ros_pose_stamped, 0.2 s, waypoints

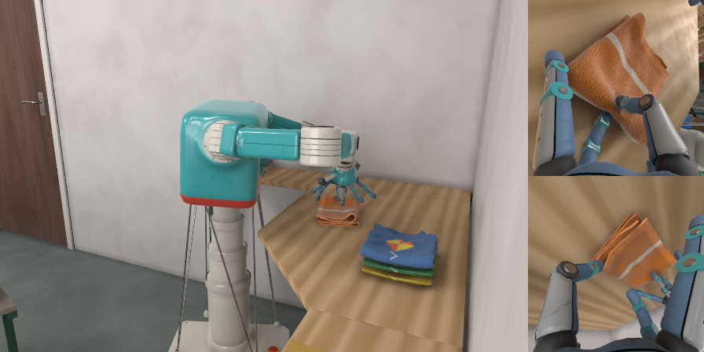R 401 -113 110, 6 39 -92, 16 90 40, 46, tips 0 -30 123, 96 0 109, 0 30 123, -96 0 109. L 404 55 41, -5 -69 -72, -6 -72 70, 4, tips 0 8 121, 82 0 119, 0 -9 122, -76 0 122. Base. Camera 240 -1456 564, -7 96 -28, 100 7 0
right_pose: {position: {x: 0.4005, y: -0.1128, z: 0.1099}, orientation: {x: 0.085, y: 0.976, z: 0.202, w: 0.011}}
right_gripper: {position: 0.0460}
right_thumb: {thumb_x: 0.0000, thumb_y: -0.0296, thumb_z: 0.1233}
right_index: {index_x: 0.0961, index_y: 0.0000, index_z: 0.1085}
right_middle: {middle_x: 0.0000, middle_y: 0.0298, middle_z: 0.1229}
right_ring: {ring_x: -0.0958, ring_y: 0.0000, ring_z: 0.1086}
left_pose: {position: {x: 0.4041, y: 0.0548, z: 0.0407}, orientation: {x: 0.926, y: -0.036, z: -0.013, w: 0.375}}
left_gripper: {position: 0.0043}
left_thumb: {thumb_x: 0.0000, thumb_y: 0.0084, thumb_z: 0.1213}
left_index: {index_x: 0.0820, index_y: 0.0000, index_z: 0.1195}
left_middle: {middle_x: 0.0000, middle_y: -0.0093, middle_z: 0.1217}
left_ring: {ring_x: -0.0759, ring_y: 0.0000, ring_z: 0.1215}
base: {forward: 0.0000, left: 0.0000, turn_left: 0.000}

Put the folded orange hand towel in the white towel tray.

right_pose: {position: {x: 0.4005, y: -0.1129, z: 0.1099}, orientation: {x: 0.085, y: 0.976, z: 0.202, w: 0.011}}
right_gripper: {position: 0.0461}
right_thumb: {thumb_x: 0.0000, thumb_y: -0.0295, thumb_z: 0.1233}
right_index: {index_x: 0.0964, index_y: 0.0000, index_z: 0.1090}
right_middle: {middle_x: 0.0000, middle_y: 0.0293, middle_z: 0.1228}
right_ring: {ring_x: -0.0965, ring_y: 0.0000, ring_z: 0.1080}
left_pose: {position: {x: 0.3993, y: 0.0596, z: 0.0434}, orientation: {x: 0.942, y: -0.003, z: 0.001, w: 0.336}}
left_gripper: {position: 0.0000}
left_thumb: {thumb_x: 0.0000, thumb_y: -0.0144, thumb_z: 0.1039}
left_index: {index_x: 0.0851, index_y: 0.0000, index_z: 0.1171}
left_middle: {middle_x: 0.0000, middle_y: 0.0240, middle_z: 0.0930}
left_ring: {ring_x: -0.0756, ring_y: 0.0000, ring_z: 0.1216}
